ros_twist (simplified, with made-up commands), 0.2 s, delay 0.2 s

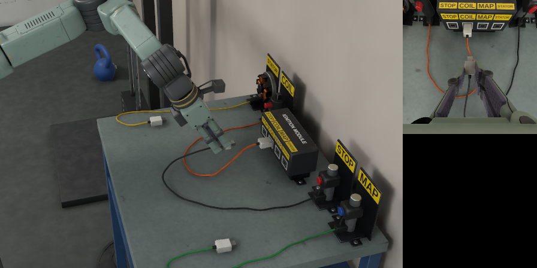R 823 -140 92, 48 13 -87, 25 -97 0, 21. Camera 730 -1192 883, 4 80 -59, 100 -5 0

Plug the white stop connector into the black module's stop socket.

twist: {linear: {x: 0.121, y: 0.102, z: -0.044}, angular: {x: 0.00, y: 0.00, z: 0.00}}
gripper: {position: 0.000}
